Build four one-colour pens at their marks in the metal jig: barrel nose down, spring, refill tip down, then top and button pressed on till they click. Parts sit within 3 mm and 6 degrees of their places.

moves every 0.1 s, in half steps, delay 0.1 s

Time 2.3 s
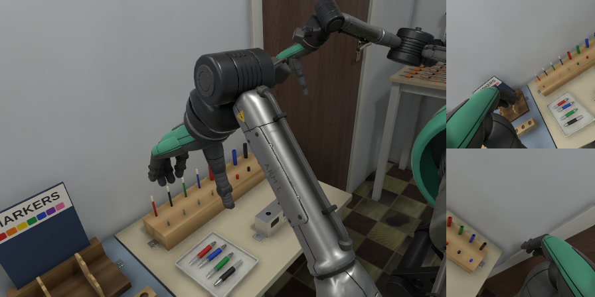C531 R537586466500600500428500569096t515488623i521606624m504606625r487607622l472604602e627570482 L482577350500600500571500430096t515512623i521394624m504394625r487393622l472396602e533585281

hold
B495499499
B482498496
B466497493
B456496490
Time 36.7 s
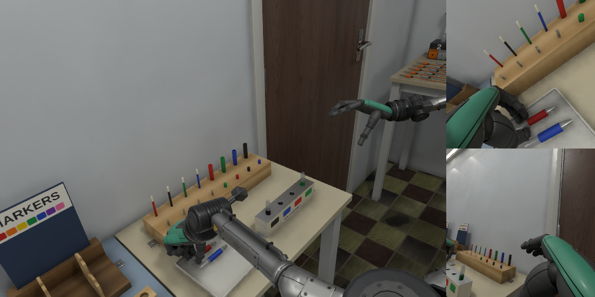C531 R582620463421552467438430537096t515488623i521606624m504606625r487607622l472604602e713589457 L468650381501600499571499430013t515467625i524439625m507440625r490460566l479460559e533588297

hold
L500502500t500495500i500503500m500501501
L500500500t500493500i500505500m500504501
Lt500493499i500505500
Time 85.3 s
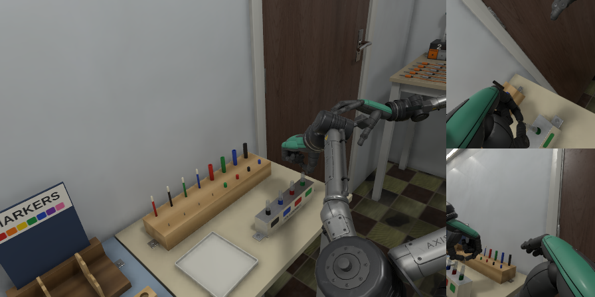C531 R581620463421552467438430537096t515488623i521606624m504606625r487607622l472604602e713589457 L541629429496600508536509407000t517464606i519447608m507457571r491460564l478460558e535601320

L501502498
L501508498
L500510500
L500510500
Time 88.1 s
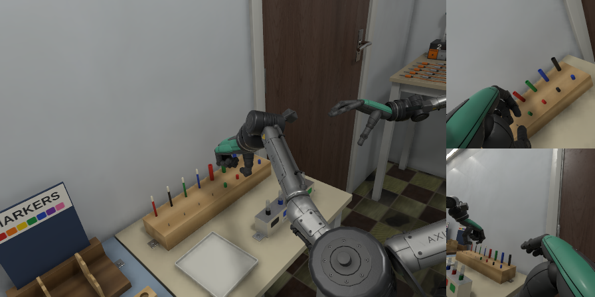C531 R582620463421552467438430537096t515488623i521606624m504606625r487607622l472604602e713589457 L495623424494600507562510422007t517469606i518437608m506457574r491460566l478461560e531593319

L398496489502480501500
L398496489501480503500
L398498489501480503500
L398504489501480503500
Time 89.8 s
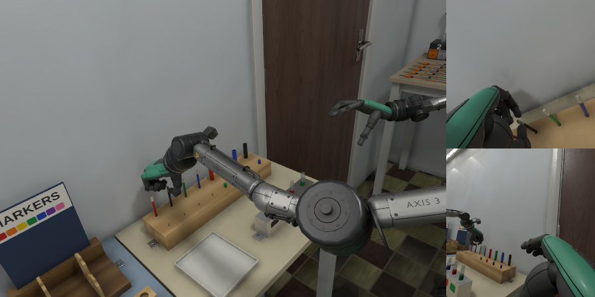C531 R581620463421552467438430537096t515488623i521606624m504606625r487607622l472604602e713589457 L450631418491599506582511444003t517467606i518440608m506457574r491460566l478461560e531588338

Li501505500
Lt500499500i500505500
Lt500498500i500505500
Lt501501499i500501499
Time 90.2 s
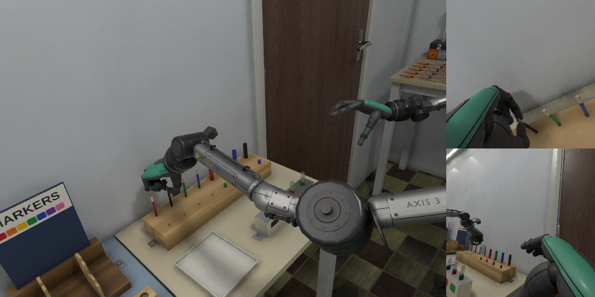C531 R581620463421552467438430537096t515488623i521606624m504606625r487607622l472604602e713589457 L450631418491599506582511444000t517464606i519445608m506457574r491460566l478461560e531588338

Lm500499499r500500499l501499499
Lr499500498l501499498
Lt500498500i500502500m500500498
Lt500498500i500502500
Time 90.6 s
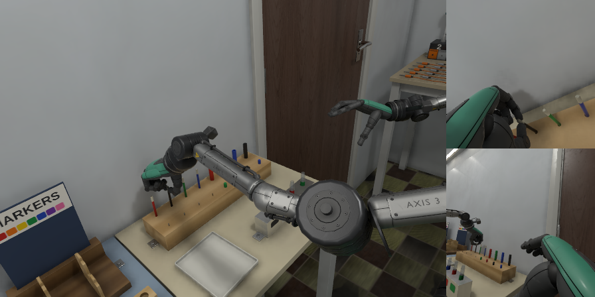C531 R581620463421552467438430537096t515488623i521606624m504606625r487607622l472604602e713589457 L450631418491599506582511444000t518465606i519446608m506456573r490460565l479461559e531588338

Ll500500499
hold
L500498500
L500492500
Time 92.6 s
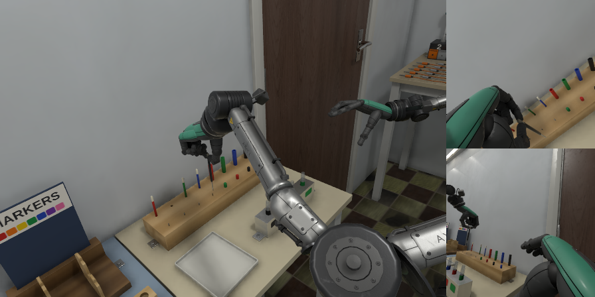C531 R581620463421552467438430537096t515488623i521606624m504606625r487607622l472604602e713589457 L483604411494599509561511421000t518464606i519446608m506457572r490460564l479460557e528586312

L600488474499528496500
L598496475499528496500
L588506478499526497500
L561518483501518498500
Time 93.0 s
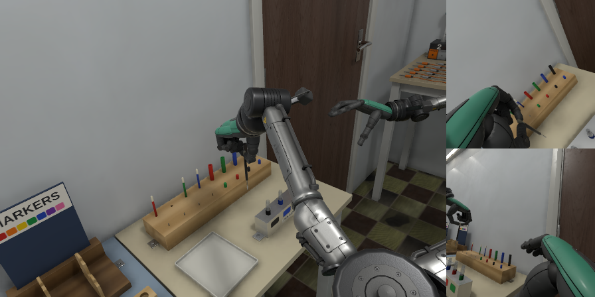C531 R582620463421552467438430537096t515488623i521606624m504606625r487607622l472604602e713589457 L504602406496599510544511411000t518464606i519446608m506457572r490460564l479460557e530583300

L533526490501510498500
L513518498
L504506501
hold
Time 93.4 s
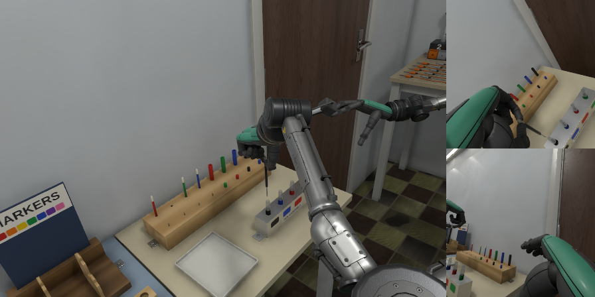C531 R582620463421552467438430537096t515488623i521606624m504606625r487607622l472604602e713589457 L513606403498599511536511407000t518464606i519446608m506457572r490460564l479460557e532582294

hold
L501508498
L501518498
L500520500
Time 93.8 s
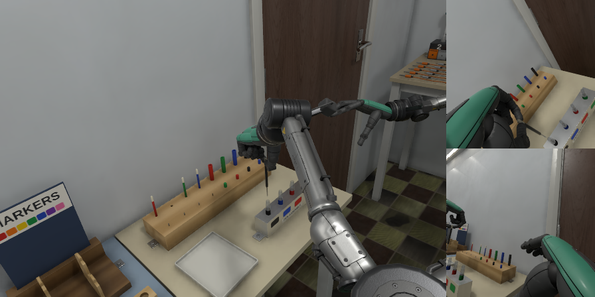C531 R582620463421552467438430537096t515488623i521606624m504606625r487607622l472604602e713589457 L513607403498599511536511407000t518464606i519446608m506457572r490460564l479460557e532583294

L500516500
L500516500
L500516500
L500510500
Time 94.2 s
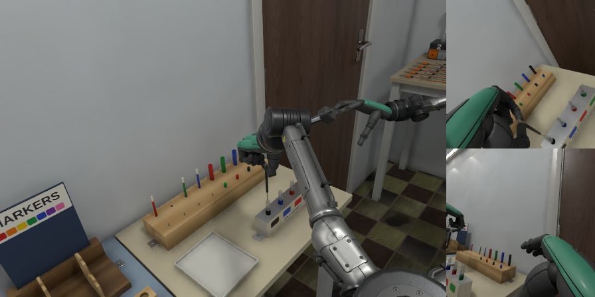C531 R581620463421552467438430537096t515488623i521606624m504606625r487607622l472604602e713589457 L513611403498599511536511407000t518464606i519446608m506457572r490460564l479460557e533583293

hold
hold
L502512501
L502526501
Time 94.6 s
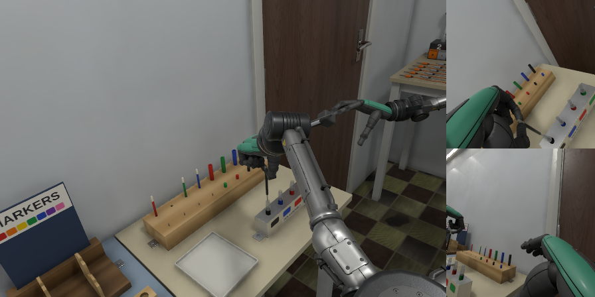C531 R581620463421552467438430537096t515488623i521606624m504606625r487607622l472604602e713589457 L513612404498599511536511407000t518464606i519446608m506457572r490460564l479460557e533584293

L500530500
L501528498
L501530498
L501536498499500502500
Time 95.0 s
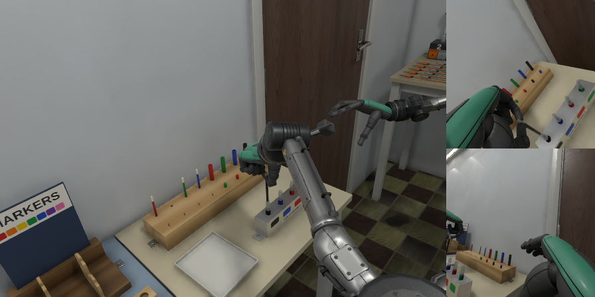C531 R581620463421552467438430537096t515488623i521606624m504606625r487607622l472604602e713589457 L513618404498599511536511407000t518464606i519446608m506457572r490460564l479460557e534585293

L500536500
L500536500
L500528500
L501524498
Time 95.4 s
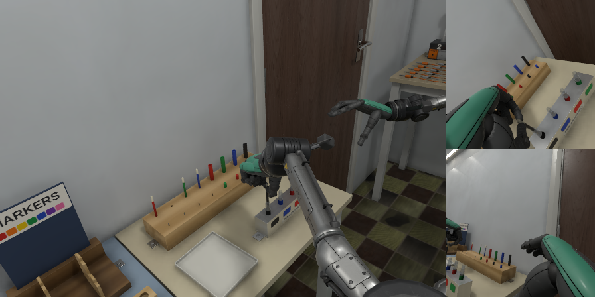C531 R581620463421552467438430537096t515488623i521606624m504606625r487607622l472604602e713589457 L513625404497599511536511407000t518464606i519446608m506457572r490460564l479460557e535587292

L500516500
L500510500
hold
hold
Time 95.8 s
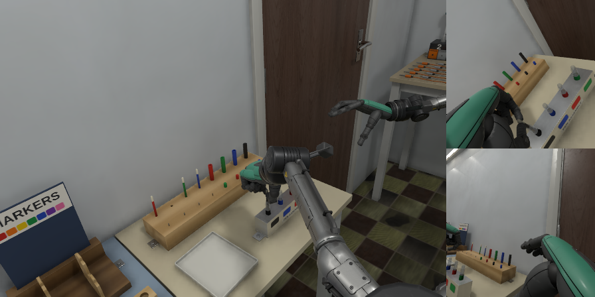C531 R581620463421552467438430537096t515488623i521606624m504606625r487607622l472604602e713589457 L513629403497599511536511407000t518464606i519446608m506457572r490460564l479460557e535588292

hold
Lt500499500i500501500
L500500500t500499500i500501500
Lt500501500i500499500
L502496501t500502500i500498500
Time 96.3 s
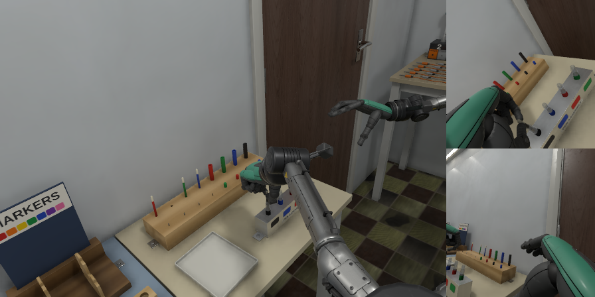C531 R581620463421552467438430537096t515488623i521606624m504606625r487607622l472604602e713589457 L513630403497599511536511407000t518465606i519446609m506457572r490460564l479460557e535588292

L502476501t500503500i500497499
L497454501t500503500i499497500
L489448507500496500500t500504500i499493500m500500501r500500501l500500501
L474454519500492500500t500502500i499494500m500500502
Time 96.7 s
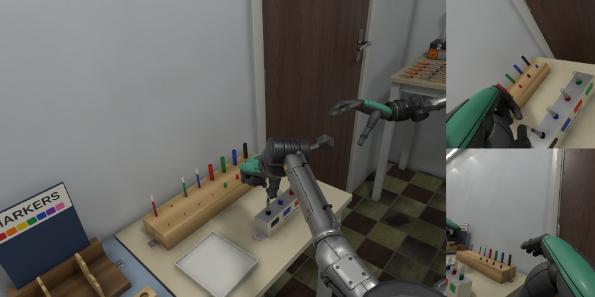C531 R581620463421552467438430537096t515488623i521606624m504606625r487607622l472604602e713589457 L513623404497599511536511407003t517468606i518443608m506457572r490460564l479460557e535587292

L448472539500484500500r500500502l500500501
L425490556500478500500t500499500l501500501e485524578
L416502564500474500500e488522589
L414506565499474502500m500499501e491516592
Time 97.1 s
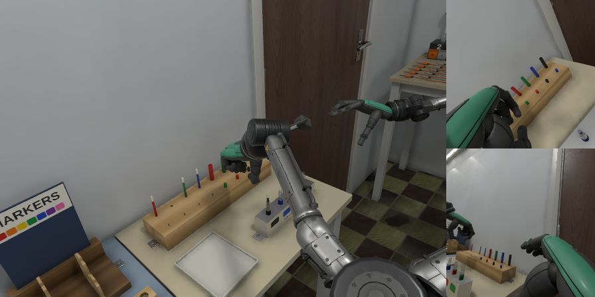C531 R581620463421552467438430537096t515488623i521606624m504606625r487607622l472604602e713589457 L498619414496599510550510414006t517469606i518438608m506457573r490460566l479460559e531591308

L413510567499474502500l500501501
L411510566499472504500
L412514564499472504500
L417520562501474504500
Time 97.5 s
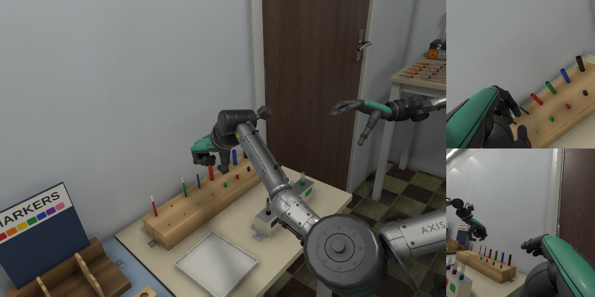C531 R581620463421552467438430537096t515488623i521606624m504606625r487607622l472604602e713589457 L481621426495600508564510424007t517468606i518437608m506456574r490460566l478461560e530592324

L434532549501480504500
L454538535501486503500
L475538517501492503500
L490534503
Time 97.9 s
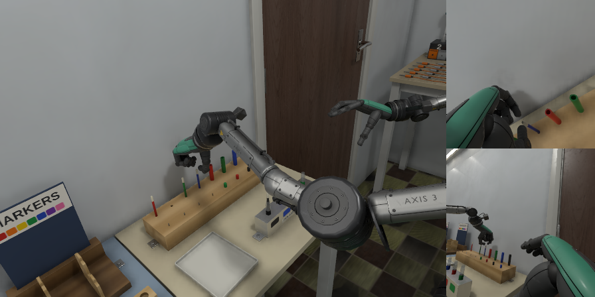C531 R581620463421552467438430537096t515488623i521606624m504606625r487607622l472604602e713589457 L469627436494600507573510433007t517468606i518437608m506456574r490460566l478461560e532590342

L499522497
hold
hold
hold
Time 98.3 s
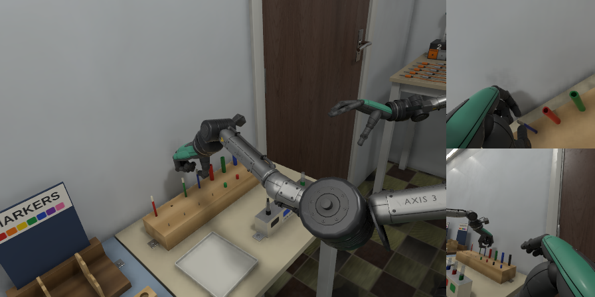C531 R581620463421552467438430537096t515488623i521606624m504606625r487607622l472604602e713589457 L468631436492599508573511433007t517468606i518437608m506456574r490460566l478461560e533591343

Lt500497500i500503500
Lt500495500i501505500
Li501505500
L500500500i501506500
Li500505500
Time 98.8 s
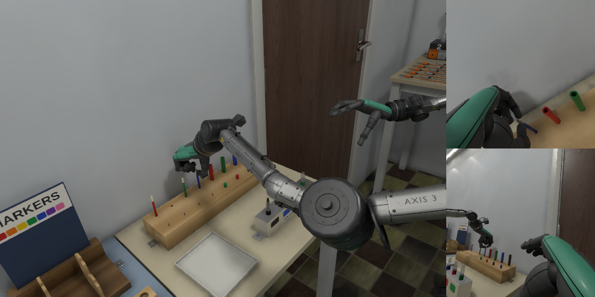C531 R581620463421552467438430537096t515488623i521606624m504606625r487607622l472604602e713589457 L468631436492599508573511433001t518464606i519441608m506456574r490460566l478461560e533591343

Lt500499500i500505500
Lt500503500i500501499
Lt500502499m500500499r500500499l501499499
Lt500499499i500502499m500500498r500500498l501499498
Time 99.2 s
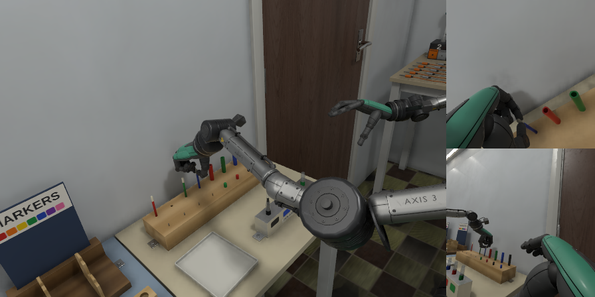C531 R581620463421552467438430537096t515488623i521606624m504606625r487607622l472604602e713589457 L468631436492599508574511433000t517464607i519445609m506456574r490460566l478461560e533591343

hold
Lt500499500m500500498
Ll500500499
Lr500499499
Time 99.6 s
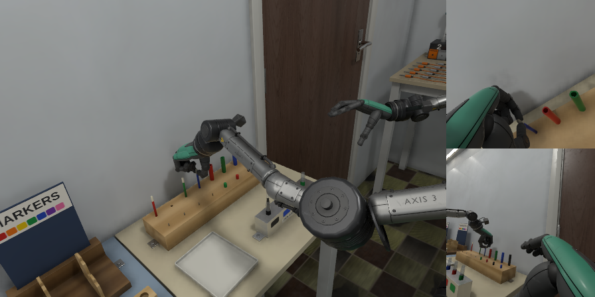C531 R581620463421552467438430537096t515488623i521606624m504606625r487607622l472604602e713589457 L468631436492599508574511433000t517465606i519446608m506456572r490460564l479460558e533591343

hold
Lt500498499
L500492500
L500482500
L500468500
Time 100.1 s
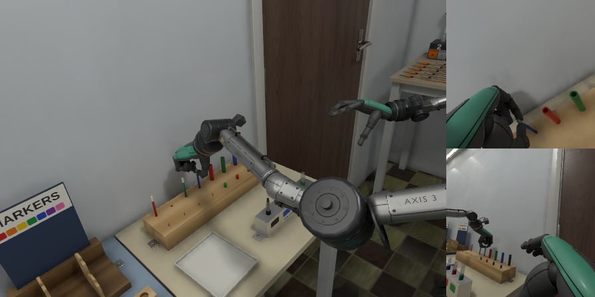C531 R581620463421552467438430537096t515488623i521606624m504606625r487607622l472604602e713589457 L468631436492599507573511433000t517465606i519446608m506456571r490459563l479460557e533591343

L501456498
L501446498
L500442500
L503444499
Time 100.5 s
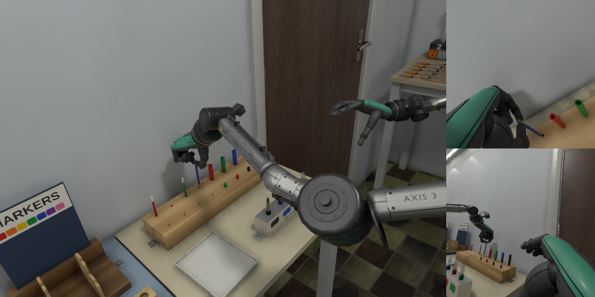C531 R581620463421552467438430537096t515488623i521606624m504606625r487607622l472604602e713589457 L468622436492599508573511433000t517464606i519446608m506456571r490459563l479460557e532588343

L510446497500502500500
L536452483500508500500e487492466
L564456469500516500500
L585468458501522498500
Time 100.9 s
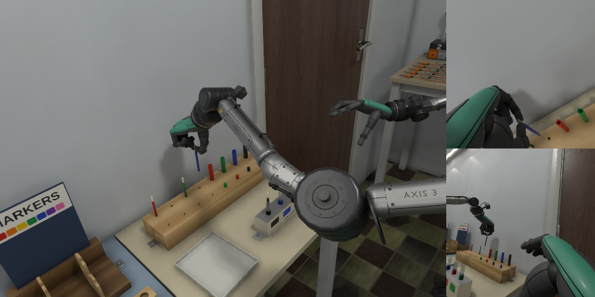C531 R581620463421552467438430537096t515488623i521606624m504606625r487607622l472604602e713589457 L471611435492599508572511431000t517464606i519446608m506456571r490459563l479460557e530585340

L597478454501524498500
L601484453499526497500
L601484455499526497500
L601484455501526498500
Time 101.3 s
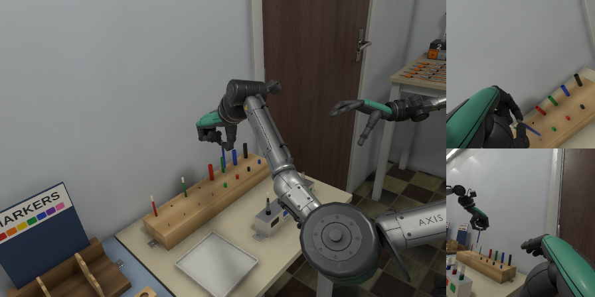C531 R581620463421552467438430537096t515488623i521606624m504606625r487607622l472604602e713589457 L494605424493599510557512419000t517464606i519446608m506456571r490459563l479460557e529589321

L601486453501526498500e500494432
L599492452499524496500t501499500i500502499
L592502456499522496500
L566516470499518497500
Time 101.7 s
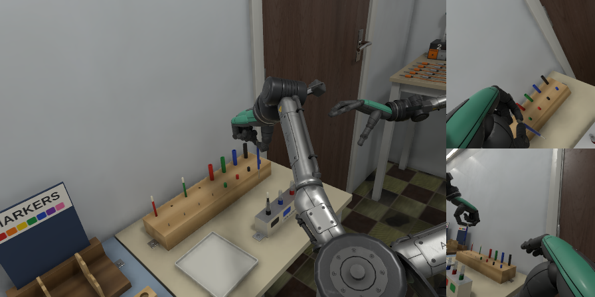C531 R581620463421552467438430537096t515488623i521606624m504606625r487607622l472604602e713589457 L515602415496599511542512410000t517465606i519447608m506456571r490459563l479460557e530588307

L537526485
L515520495499504497500
L504508499501502498500
hold
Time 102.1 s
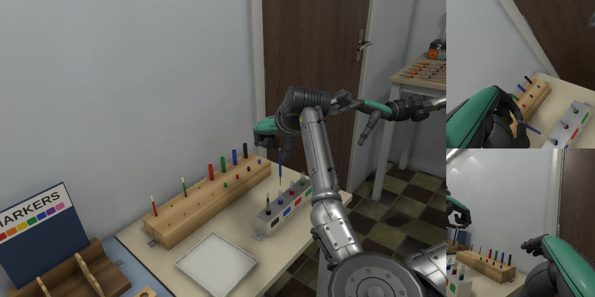C531 R581620463421552467438430537096t515488623i521606624m504606625r487607622l472604602e713589457 L522606412497599511536511408000t518465606i519447608m506456571r490459563l479460557e531588304

L501500498
hold
L500504500
L497510501498500499500
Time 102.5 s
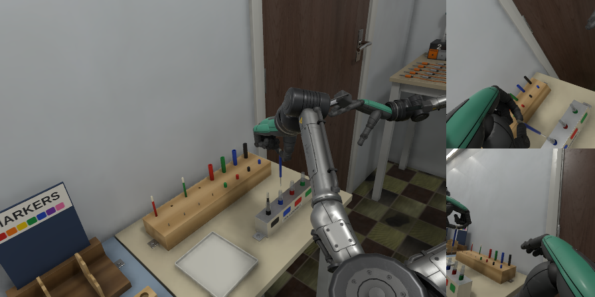C531 R582620463421552467438430537096t515488623i521606624m504606625r487607622l472604602e713589457 L523606412497599511536511408000t518465606i519447608m506456571r490459563l479460557e531589303

L497512501
L500512500497500501500
L503512499
L502512501
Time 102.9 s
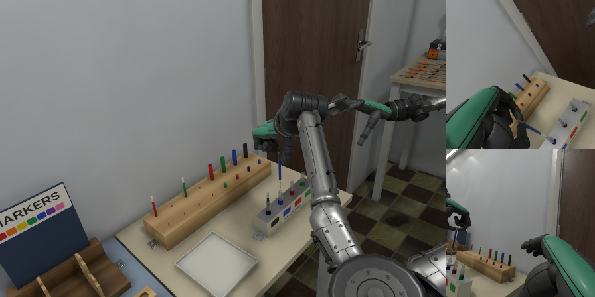C531 R581620463421552467438430537096t515488623i521606624m504606625r487607622l472604602e713589457 L522609412497599510536510407000t518465606i519447608m506456571r490459563l479460557e531589304

L500514500
L498516499
hold
hold
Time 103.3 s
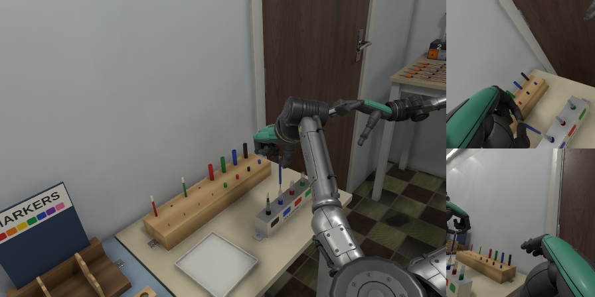C531 R581620463421552467438430537096t515488623i521606624m504606625r487607622l472604602e713589457 L522612412497599510536510407000t518465606i519447608m506456571r490459563l479460557e532590303

hold
L500514500501500498500
L500526500
L500530500
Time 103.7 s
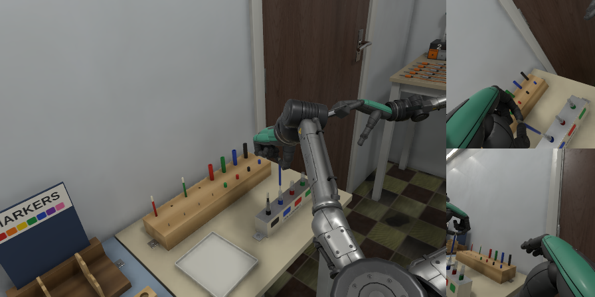C531 R582620463421552467438430537096t515488623i521606624m504606625r487607622l472604602e713589457 L522613412497599510536510407000t518465606i519447608m506456571r490459563l479460557e532590303

L500528500
L500532500
L501536498
L501536498
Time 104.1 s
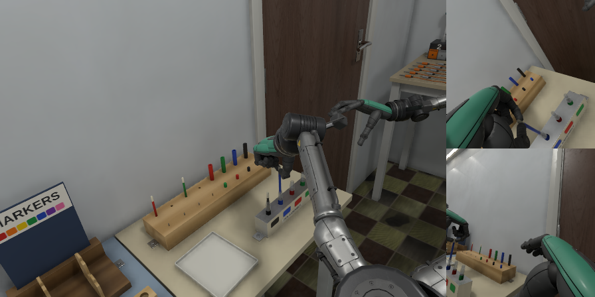C531 R581620463421552467438430537096t515488623i521606624m504606625r487607622l472604602e713589457 L522620412498599510536510407000t518465606i519447608m506456571r490459563l479460557e533592301

L500534500
L500530500
L500524500
L502516501
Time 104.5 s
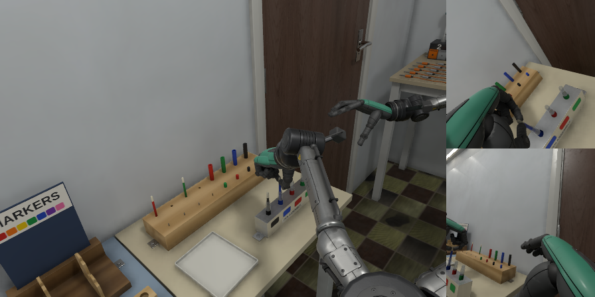C531 R581620463421552467438430537096t515488623i521606624m504606625r487607622l472604602e713589457 L522627412498599510536510407000t518465606i519447608m506456571r490459563l479460557e535594300

L502508501
L500502500
hold
hold
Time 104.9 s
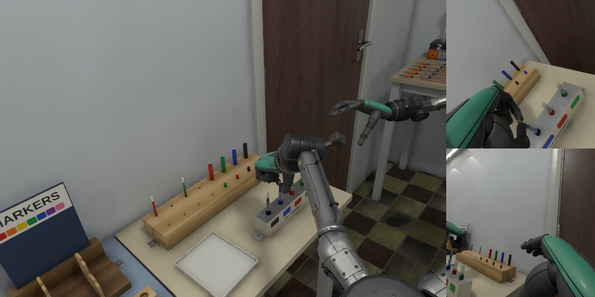C531 R581620463421552467438430537096t515488623i521606624m504606625r487607622l472604602e713589457 L522630412498599510536510407000t518465606i519447608m506456571r490459563l479460557e535595300

L500500500t500499500i500501500
Lt500499500i500501500
Lt500501500i500499500
L501496498t500502500i500498500
L501478498t500503500i500497500
